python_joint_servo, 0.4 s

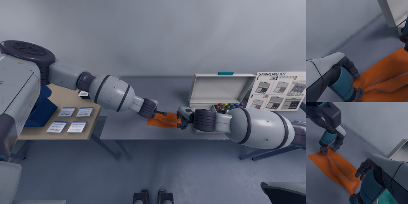R joints 64 65 -84 139 21 -74 79, 463 -183 76, 0 0 -100, 100 7 0, 56, tips 21 20 153, 30 96 155, 6 96 155. L joints 102 29 -125 121 29 -68 109, 554 -1 39, 0 0 -100, -99 12 0, 32, tips 21 -32 153, 30 -84 154, 6 -84 154. Torso joints 546. Base. Head 0 50. Camera 135 0 671, 64 0 -77, 0 -100 0
right.servo_j([1.110, 1.127, -1.462, 2.431, 0.372, -1.292, 1.373])
right.gripper.move(0.056)
right.move_thumb(0.021, 0.020, 0.153)
right.move_index(0.030, 0.096, 0.155)
right.move_middle(0.006, 0.096, 0.155)
left.servo_j([1.775, 0.499, -2.175, 2.111, 0.510, -1.182, 1.907])
left.gripper.move(0.032)
left.move_thumb(0.021, -0.032, 0.153)
left.move_index(0.030, -0.084, 0.154)
left.move_middle(0.006, -0.084, 0.154)
torso.move(0.546)
base.move(0.000, 0.000, 0.000)
head.move(0.000, 0.873)

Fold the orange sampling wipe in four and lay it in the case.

right.servo_j([1.150, 1.172, -1.457, 2.423, 0.455, -1.185, 1.242])
right.move_thumb(0.021, 0.021, 0.153)
right.move_middle(0.006, 0.095, 0.155)
left.servo_j([1.760, 0.492, -2.180, 2.097, 0.493, -1.178, 1.916])
left.move_thumb(0.022, -0.032, 0.153)
left.move_index(0.029, -0.084, 0.155)
head.move(-0.002, 0.873)
